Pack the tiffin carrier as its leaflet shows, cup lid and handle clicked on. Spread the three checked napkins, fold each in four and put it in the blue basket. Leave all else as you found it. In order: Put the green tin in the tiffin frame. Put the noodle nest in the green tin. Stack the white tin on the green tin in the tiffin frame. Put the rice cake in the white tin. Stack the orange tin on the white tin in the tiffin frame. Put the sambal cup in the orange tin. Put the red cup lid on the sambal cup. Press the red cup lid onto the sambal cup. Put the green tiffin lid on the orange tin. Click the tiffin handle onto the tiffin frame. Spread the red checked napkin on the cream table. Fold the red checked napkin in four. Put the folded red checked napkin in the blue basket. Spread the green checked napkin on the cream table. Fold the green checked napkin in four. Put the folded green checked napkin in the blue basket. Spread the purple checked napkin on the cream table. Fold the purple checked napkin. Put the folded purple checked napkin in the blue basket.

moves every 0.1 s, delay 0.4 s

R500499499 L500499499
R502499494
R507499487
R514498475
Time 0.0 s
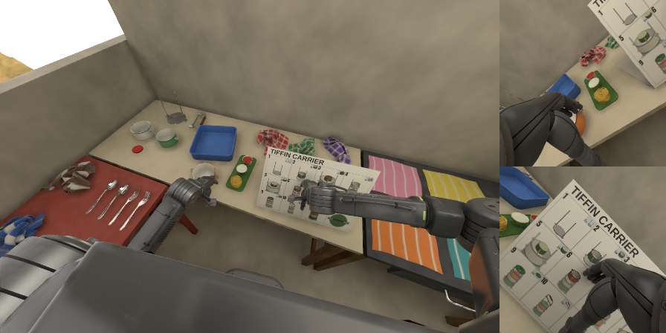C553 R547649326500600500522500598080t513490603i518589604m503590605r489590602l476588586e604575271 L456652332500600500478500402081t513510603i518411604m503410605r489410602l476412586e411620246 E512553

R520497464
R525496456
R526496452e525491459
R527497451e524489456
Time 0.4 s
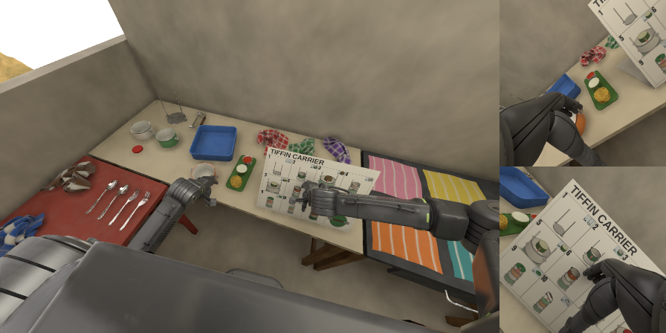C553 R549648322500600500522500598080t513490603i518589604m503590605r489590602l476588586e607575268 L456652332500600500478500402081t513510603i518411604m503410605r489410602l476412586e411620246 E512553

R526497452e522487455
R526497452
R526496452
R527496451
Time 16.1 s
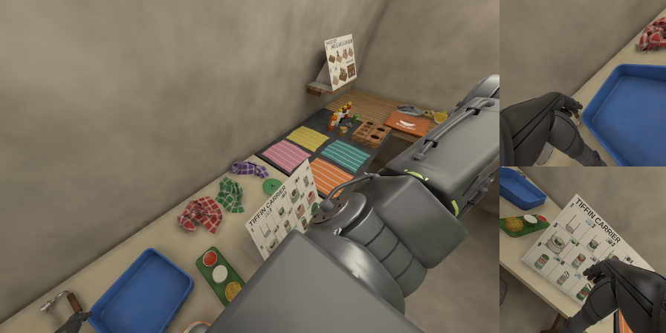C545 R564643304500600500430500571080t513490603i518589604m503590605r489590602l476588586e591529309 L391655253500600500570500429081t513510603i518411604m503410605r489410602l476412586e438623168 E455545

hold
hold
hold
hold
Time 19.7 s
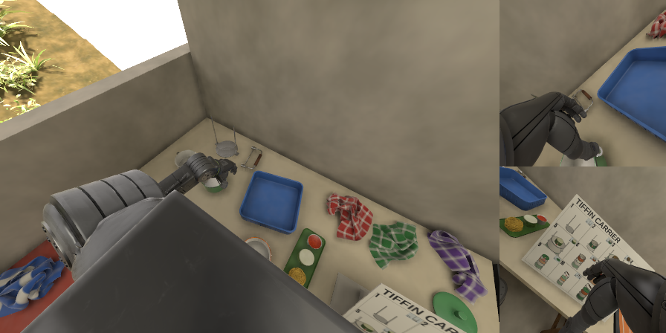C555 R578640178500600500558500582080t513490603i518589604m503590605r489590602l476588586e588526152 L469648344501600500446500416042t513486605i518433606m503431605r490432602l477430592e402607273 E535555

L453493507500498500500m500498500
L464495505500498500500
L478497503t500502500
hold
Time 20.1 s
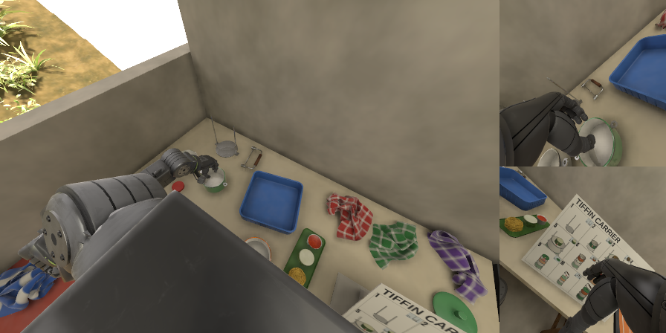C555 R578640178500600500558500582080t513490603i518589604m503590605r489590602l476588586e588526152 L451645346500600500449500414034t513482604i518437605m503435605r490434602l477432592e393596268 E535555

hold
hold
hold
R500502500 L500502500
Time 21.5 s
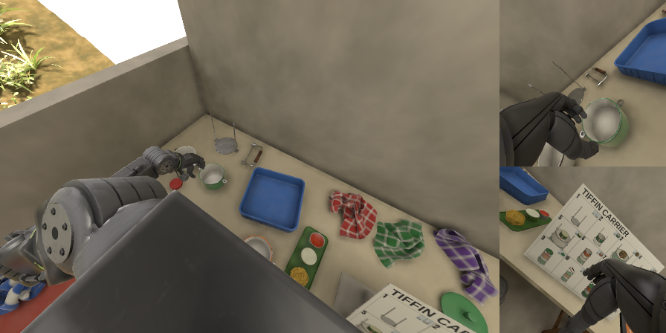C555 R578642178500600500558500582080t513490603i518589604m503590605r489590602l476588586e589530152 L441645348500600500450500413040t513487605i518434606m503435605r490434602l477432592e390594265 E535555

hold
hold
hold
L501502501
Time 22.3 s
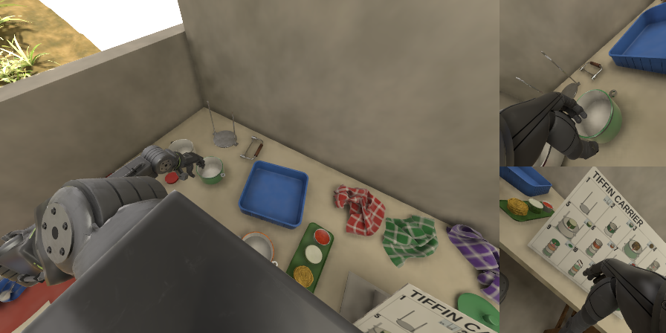C555 R578640178500600500558500582080t513490603i518589604m503590605r489590602l476588586e588526152 L441644347500600500450500413040t513487605i518434606m503435605r490434602l477432592e390592265 E535555

L502515501
hold
hold
hold
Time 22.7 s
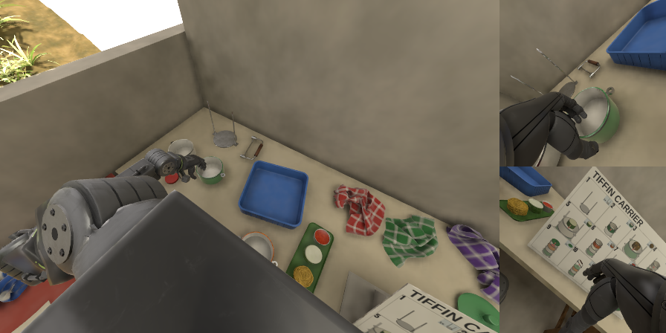C555 R578640178500600500558500582080t513490603i518589604m503590605r489590602l476588586e588526152 L442649348500600500449500414040t513487605i518434606m503435605r490434602l477432592e391594266 E535555

hold
L500502500
L500504500
L500506500
L500507500
L501507500499501500500
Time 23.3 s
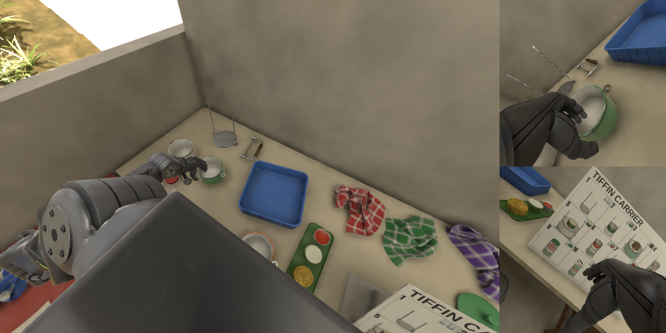C555 R578640178500600500558500582080t513490603i518589604m503590605r489590602l476588586e588527152 L442651348500600501449501414040t513487605i518434606m503435605r490434602l477432592e391595266 E535555

L501507500
L500507501
L500508501
L500508500
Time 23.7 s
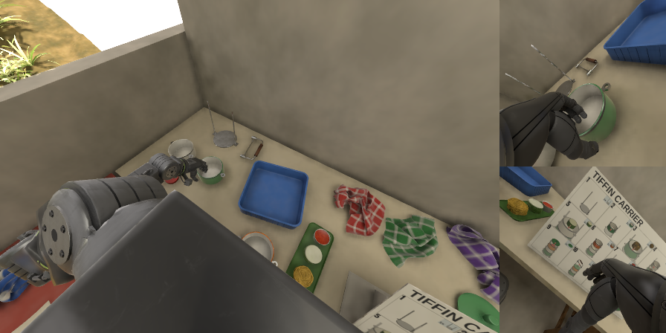C555 R578640178500600500558500582080t513490603i518589604m503590605r489590602l476588586e588527152 L442653348500600501449501414040t513487605i518434606m503435605r490434602l477432592e392595266 E535555

L500508500
L500507500
L500507500
L500507500
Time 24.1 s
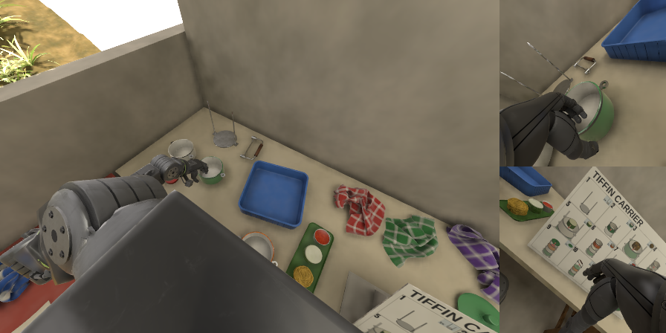C555 R578640178500600500558500582080t513490603i518589604m503590605r489590602l476588586e588526152 L442656348500600500449500414040t513487605i518434606m503435605r490434602l477432592e392596267 E535555

L500507500
L500506501
hold
hold
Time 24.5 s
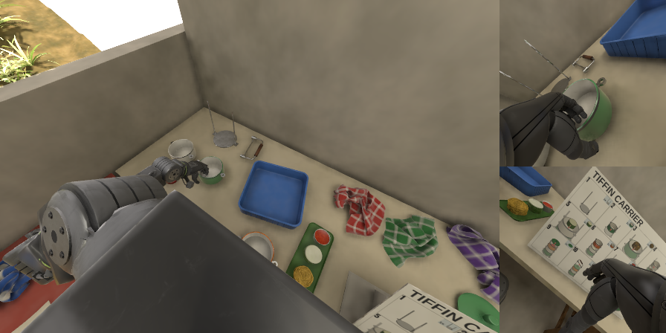C555 R578640178500600500558500582080t513490603i518589604m503590605r489590602l476588586e588527152 L442658348500600500449500414040t513487605i518434606m503435605r490434602l477432592e393597267 E535555

L500500500
hold
hold
Lt500496500i500505500m500503500r500504500l500504500
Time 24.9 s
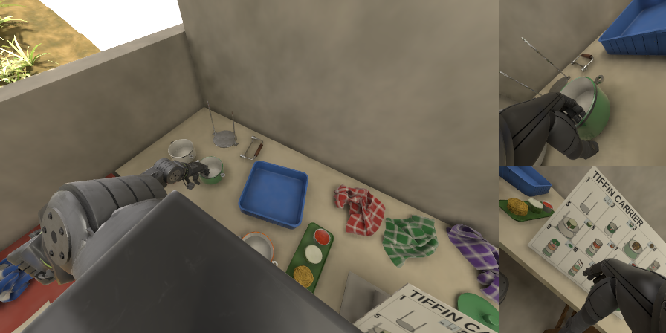C555 R578640178500600500558500582080t513490603i518589604m503590605r489590602l476588586e588527152 L442660348500600500449500414040t513487605i518434606m503435605r490434602l477432592e393597267 E535555

Lt500495500i500506500m500505500r500505500l500505500
Lt500495500i500506500r500505500l500505500
Lt500495500i500506500m500504501r500505500l500505500
Lt500496500i500506500m500504501r500505500l500505500
Lt500496500i500506500m500505500r500505500l500505500
Lt500495500i500506500m500506500r500505500l500505500
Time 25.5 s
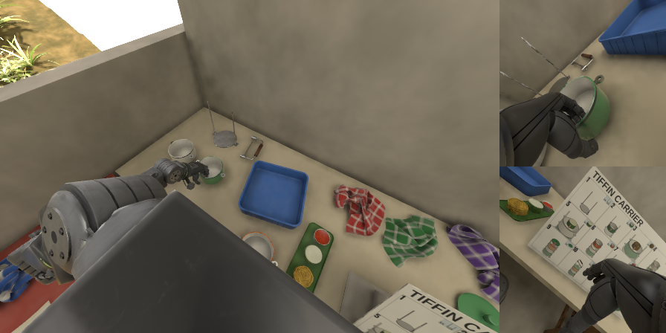C555 R578640178500600500558500582080t513490603i518589604m503590605r489590602l476588586e588527152 L442660348500600500449500414032t513483605i518439606m503438605r490438602l477436592e393597267 E535555

Lt500495500i500506500m500506500r500505500l500501500
Lt500495500i500506500m500506500r500505500l500499500
Lt500495500i500507500m500506500r500505500
Lt500495500i500507500m500506500r500505500
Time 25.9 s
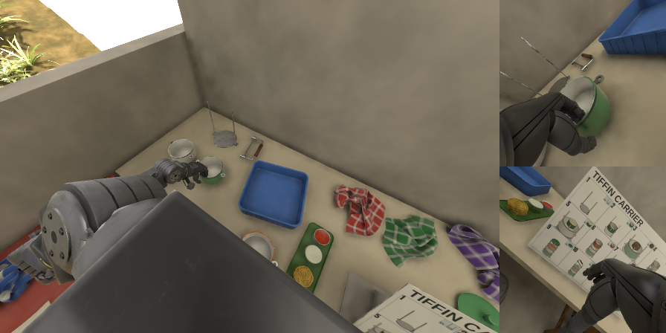C555 R578640178500600500558500582080t513490603i518589604m503590605r489590602l476588586e588527152 L442660348500600500449500414022t513479605i518446606m503443606r490444602l477441592e393597267 E535555

Lt500495500i500506500m500506500r500505500
Lt500500499m500506499r500505500
Lt501489496i499507497m500503498r500502499l500501500
Lt503474488i499513494m500505496r500505498
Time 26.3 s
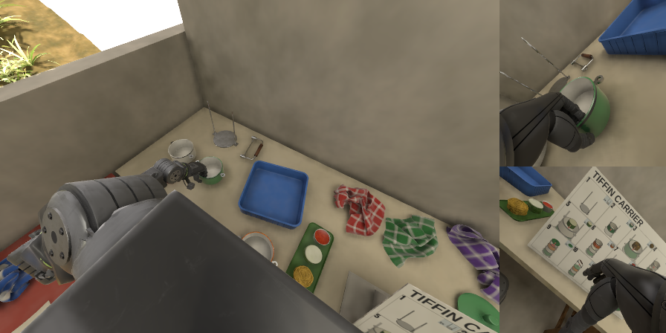C555 R578640178500600500558500582080t513490603i518589604m503590605r489590602l476588586e588527152 L442660348500600500449500414009t513473605i518453606m503451606r490450602l477441592e393597267 E535555

Lt505464480i498517491m501507495r501505498l500502500
Lt504468484i499514493m500505497r501504498
Lt505469483i500516491r501505498l501502500
Lt503472485m500505497r500504498l501502500
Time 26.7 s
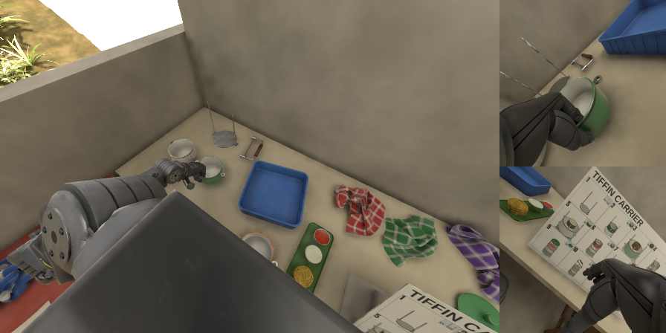C555 R578640178500600500558500582080t513490603i518589604m503590605r489590602l476588586e588527152 L442660348500600500448500414000t513471604i517460605m503457604r489453602l477442592e393597267 E535555

hold
Ll500502500
hold
hold
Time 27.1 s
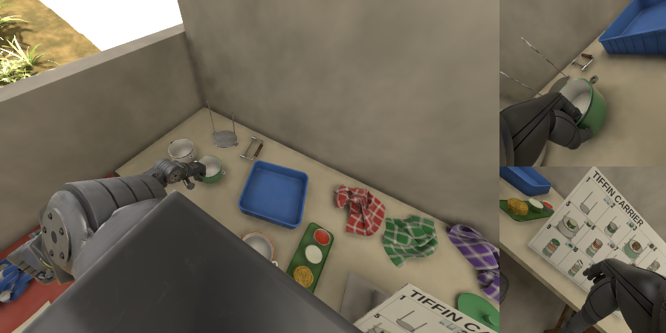C555 R578640178500600500558500582080t513490603i518589604m503590605r489590602l476588586e588527152 L442660348500600500448500414000t514468604i518458605m503457603r490454602l477444592e393597267 E535555

L500494500l500502500
L500488500
L500479500
L500472500t502473485i498519490r501503499l500502500
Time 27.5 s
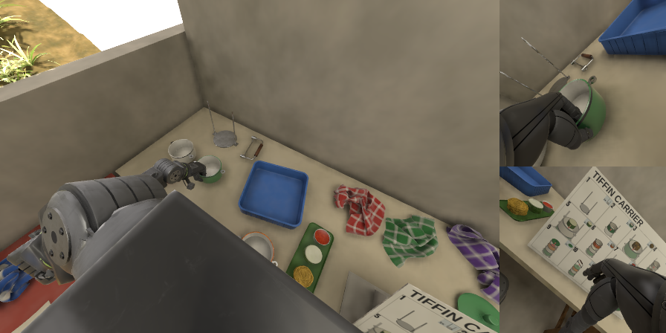C555 R578640178500600500558500582080t513490603i518589604m503590605r489590602l476588586e588527152 L442660348500600500449500414000t514468604i518458605m504457603r489455602l477446592e393597267 E535555

L500467500
L500466500t502470483i498523488m500507497l500502499
L501470501t502467480i497525486m500508496r500504498l501503499
L501477500t503464476i497528483m500510495
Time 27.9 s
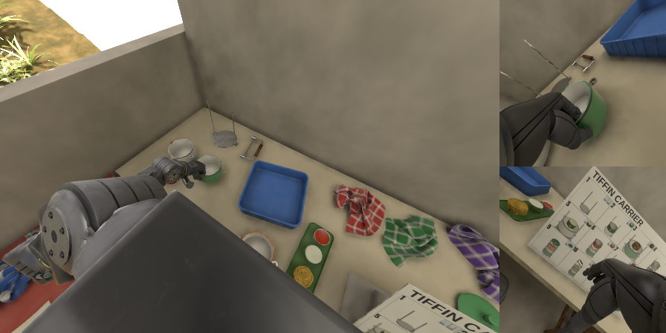C555 R578640178500600500558500582080t513490603i518589604m503590605r489590602l476588586e588527152 L442656348500600500449500414000t514467603i518457605m504457603r489455602l477447592e392595266 E535555

L501486500l500501500
L500493500
Li497527483
hold
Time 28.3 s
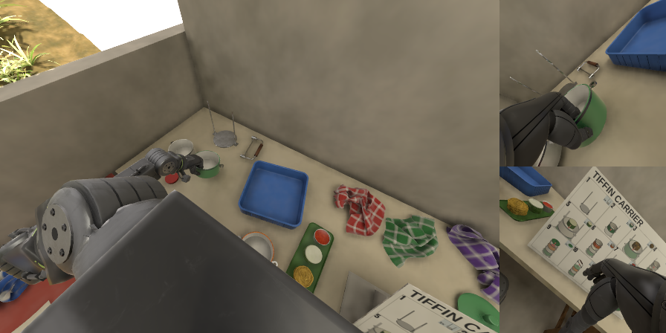C555 R578640178500600500558500582080t513490603i518589604m503590605r489590602l476588586e588527152 L442645348500600500449500414000t514467603i517457606m503458604r490456601l477449591e390592267 E535555

hold
L500494506501502499500
L501487513502503499500
L501479523503506497500t502464476m498509494r501503499l501501500
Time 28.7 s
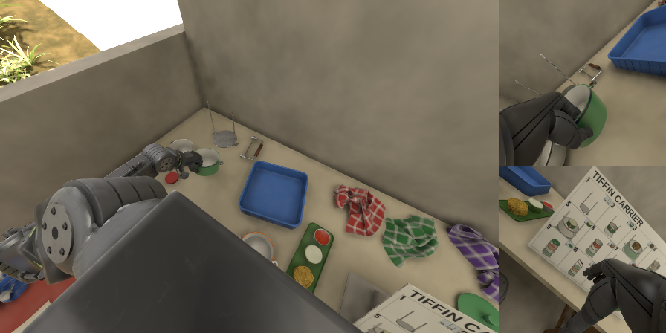C555 R578640178500600500558500582080t513490603i518589604m503590605r489590602l476588586e588527152 L442642348500600500449500414000t515467603i518458605m506458604r489456601l477450591e389591267 E535555

L502472529504508496500
L503468534505509495500
L503466535505510495500m501508495
L503466536505510496500
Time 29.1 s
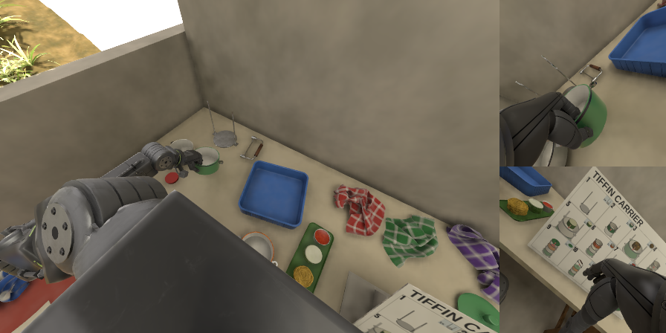C555 R578640178500600500558500582080t513490603i518589604m503590605r489590602l476588586e588527152 L443640350501600501447501415000t515467603i518458605m506458604r489456601l477450591e388590270 E535555

L503466536505510496500
L503466535505510495500
L502465535505510495500
L502466535505510495500
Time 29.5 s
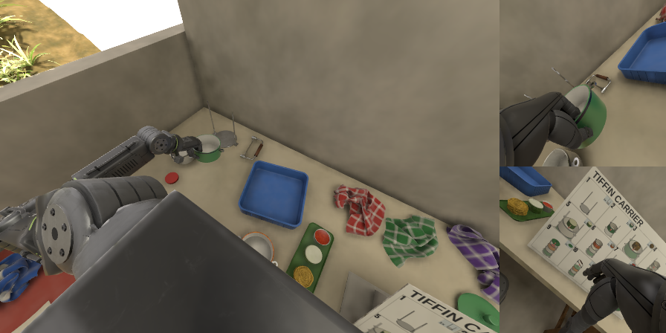C555 R578640178500600500558500582080t513490603i518589604m503590605r489590602l476588586e588527152 L444630361506600505438508422000t514467603i517458605m502458603r490456601l478450591e387585280 E535555

L503466535505509495500
L504469536504508496500
L505473538504507496500t501464477l499501500
L509482541
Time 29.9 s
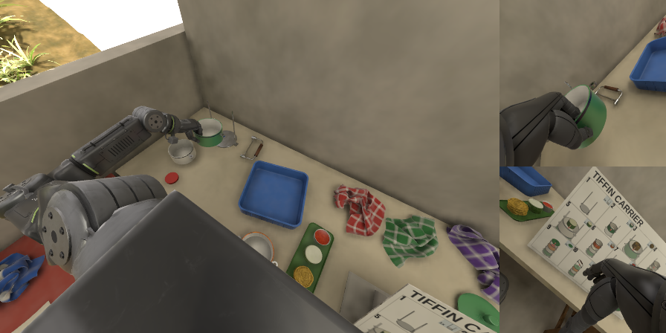C555 R578640178500600500558500582080t513490603i518589604m503590605r489590602l476588586e588527152 L445619373512599509430515430000t514467603i517458605m502458603r490456601l478450591e387581291 E535555

L512490542502503498500e512467542
L511496537e511464537
L509498531e511465531
L507499525e511470525
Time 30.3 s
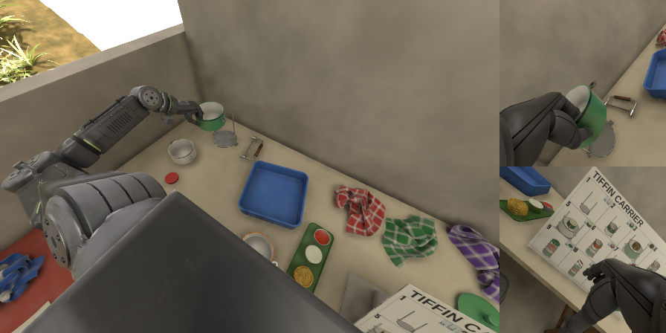C555 R578640178500600500558500582080t513490603i518589604m503590605r489590602l476588586e588527152 L446609386518598511424521438000t514467603i517458605m502458603r490456601l477450592e390575303 E535555

L505499523e513479523
L503499522e515501519
L504498522t500465477i497528482m502509494r500502500l499502500
L505499517
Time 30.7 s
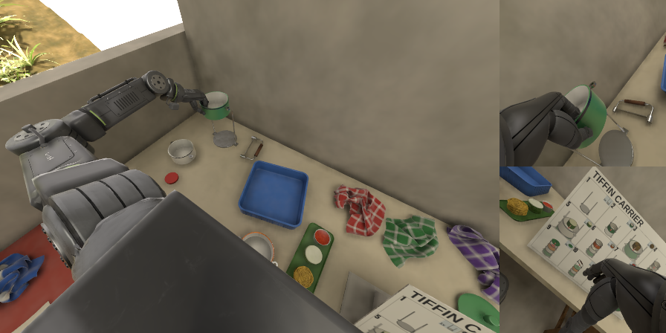C555 R578640178500600500558500582080t513490603i518589604m503590605r489590602l476588586e588526152 L450608398520597511423522440000t514467603i517458605m502458603r490456601l477450592e394563314 E535555

L505498510
Lm498507496r500503499l500503499
hold
hold
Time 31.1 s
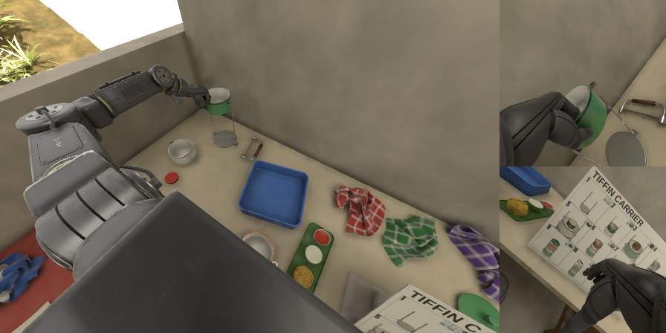C555 R578640178500600500558500582080t513490603i518589604m503590605r489590602l476588586e588526152 L451608405519597511423522440000t514467603i517458605m505458603r490456602l477451592e399566319 E535555

Lm500508495l501502500
hold
hold
L500498498
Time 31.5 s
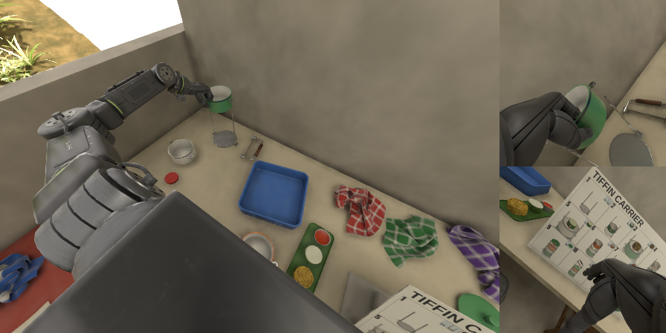C555 R578640178500600500558500582080t513490603i518589604m503590605r489590602l476588586e588526152 L452608407519597512423522440000t514467603i517458605m504458603r490457602l477452591e400567320 E535555

hold
hold
hold
hold
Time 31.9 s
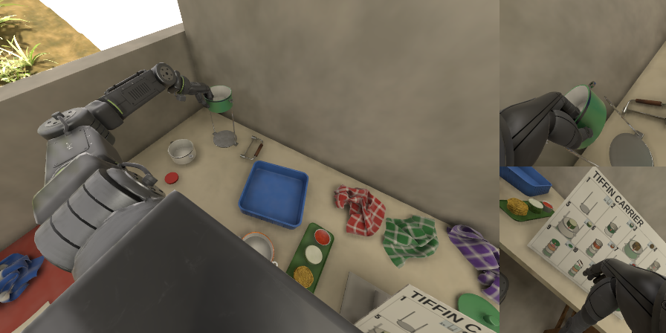C555 R578640178500600500558500582080t513490603i518589604m503590605r489590602l476588586e588526152 L452608407519597512423522440000t514467603i517458605m506458603r490457602l477452592e400567320 E535555

L500501499500499501500
L500505498
L500509497t499465478r501503499l500503499
L500513496500499501500
L500515496501499502500
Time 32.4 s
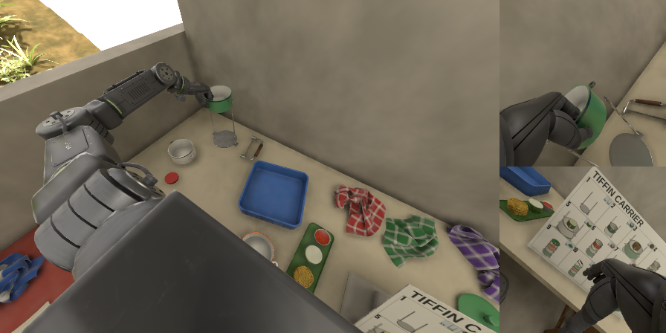C555 R578640178500600500558500582080t513490603i518589604m503590605r489590602l476588586e588526152 L452607407519597512424522440000t514467603i517458605m506458603r490457602l477452592e400567320 E535555

L500516497
L500514497500499502500
L500510497
L500506498
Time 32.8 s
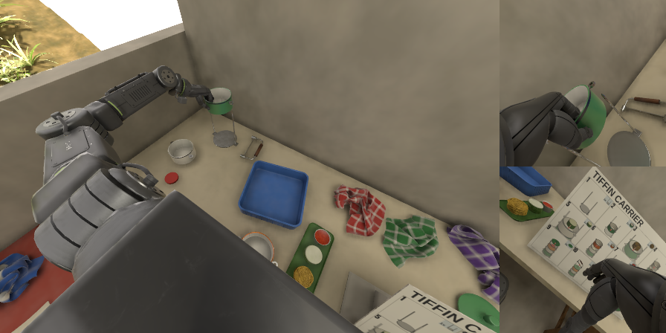C555 R578640178500600500558500582080t513490603i518589604m503590605r489590602l476588586e588526152 L452611406518598512424521439000t514467603i517458605m506458603r490457602l477453592e400567320 E535555

hold
hold
L500499499501500500500l502503499
hold
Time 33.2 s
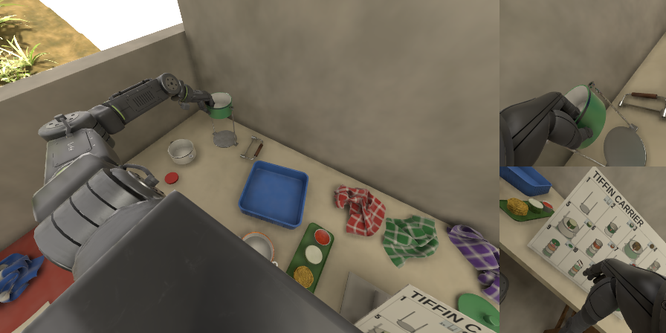C555 R578640178500600500558500582080t513490603i518589604m503590605r489590602l476588586e588526152 L452616405516598512424520438000t514467603i517458605m506458603r490457602l477453592e400568319 E535555

hold
hold
Ll500501499
L500500499
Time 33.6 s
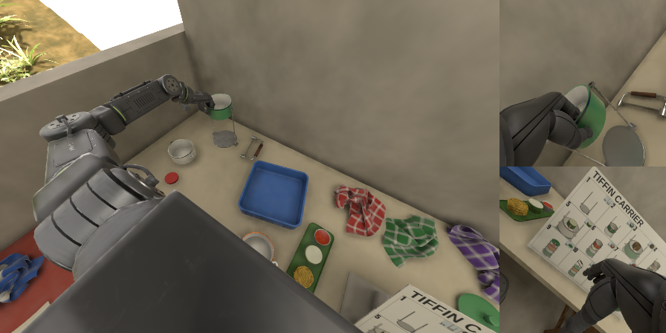C555 R578640178500600500558500582080t513490603i518589604m503590605r489590602l476588586e588526152 L452616405515598512424520438000t514467603i517458605m506458603r490457602l478453592e400569319 E535555

L500501499
L500503499
L500504499
L500505499
L500505499
L500505499
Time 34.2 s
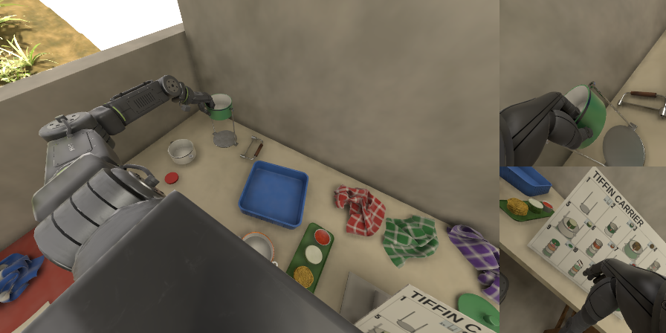C555 R578640178500600500558500582080t513490603i518589604m503590605r489590602l476588586e588526152 L452617405515598512424520438000t514467603i517458605m506458603r490457602l478452591e400569319 E535555

L500505499
L500504499
L500504499
L500504499
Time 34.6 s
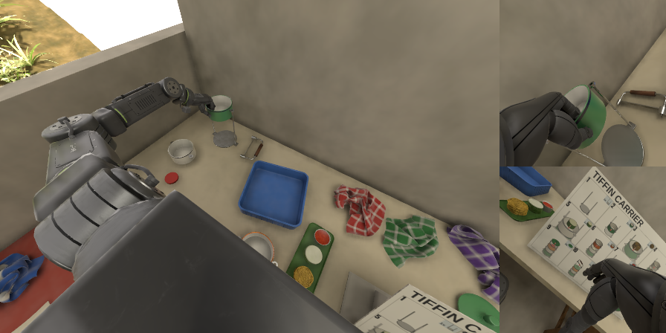C555 R578640178500600500558500582080t513490603i518589604m503590605r489590602l476588586e588526152 L452619405515598512424520438000t514467603i517458605m506458603r490457602l478452591e400570319 E535555

L500505499
L500505499
L500505499
L500504499
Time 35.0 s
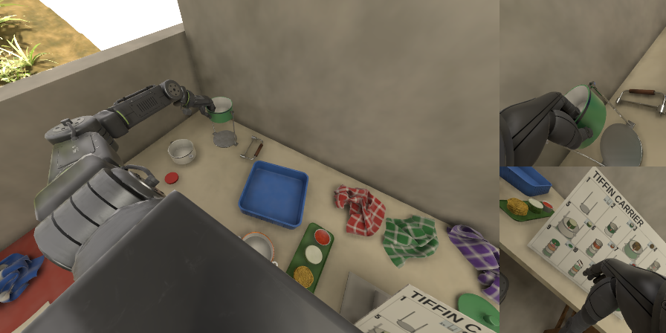C555 R578640178500600500558500582080t513490603i518589604m503590605r489590602l476588586e588526152 L452621405515598512424520438000t514467603i517458605m506458603r490457602l478452591e401571319 E535555

L500504499
L500504499
L500504500
L500503500
